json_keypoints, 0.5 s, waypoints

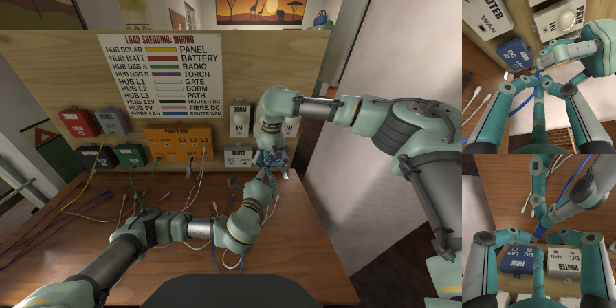R 563 -140 233, 4 -7 -100, 48 88 -4, 26, tips 0 -23 132, 17 11 131, -18 9 131. L 518 -128 229, 90 -43 -2, 9 15 98, 0, tips 0 7 147, 10 -5 147, -6 -3 146. Base. Head 0 36. Camera 114 -1 609, 81 0 -59, 0 -100 0
{"right": {"points": [557.7, -131.8, 352.2, 551.7, -159.9, 233.4, 573.5, -119.6, 231.7], "thumb": [0.0, -22.6, 131.6], "index": [17.2, 11.2, 131.1], "middle": [-17.6, 8.9, 131.4]}, "left": {"points": [410.2, -75.8, 231.4, 519.3, -126.2, 239.0, 517.4, -129.2, 219.3], "thumb": [0.0, 6.7, 146.8], "index": [9.6, -4.9, 146.7], "middle": [-5.8, -2.8, 146.3]}, "base": [0.0, 0.0, 0.000], "head": [0.001, 0.628]}

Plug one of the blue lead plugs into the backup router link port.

{"right": {"points": [557.6, -155.8, 391.6, 560.9, -185.5, 272.8, 564.5, -137.1, 270.8], "thumb": [0.0, -22.6, 132.6], "index": [19.2, 11.1, 132.1], "middle": [-19.6, 10.9, 132.4]}, "left": {"points": [419.4, -74.5, 214.6, 531.8, -117.4, 228.8, 529.4, -122.1, 197.1], "thumb": [0.0, -10.2, 136.1], "index": [-12.9, 7.4, 131.0], "middle": [14.4, 8.7, 131.0]}, "base": [0.1, 0.0, 0.000]}
